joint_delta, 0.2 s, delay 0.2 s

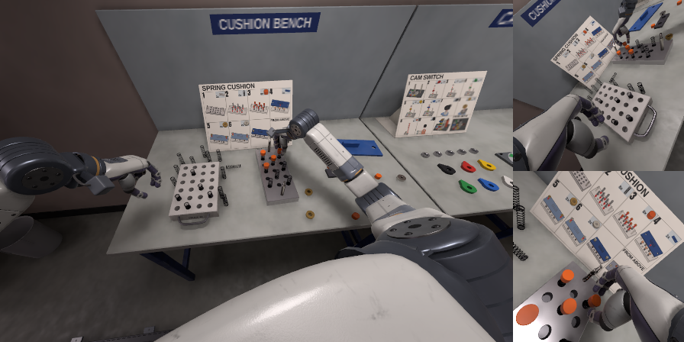R joints 25 43 -14 102 33 -80 25, 587 -359 78, 0 0 -100, 99 -12 0, 31, tips 14 24 125, 24 69 125, 7 70 126, -10 42 60, -22 40 55. L joints 65 51 -58 121 71 -73 18, 493 127 192, 0 0 -100, -70 72 0, 25, tips 15 -27 124, 24 -67 125, 6 -67 126, -10 -40 66, -21 -39 59. Torso joints 719. Base. Camera 121 -32 587, 59 -27 -76, -41 -91 0

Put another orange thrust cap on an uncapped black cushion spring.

R490546545546561465483499t500500500i500500500m500499500r500499505l500499505 L500500500501499499501501t500500500i500500500m500500500r500500500l500500499 B500500500
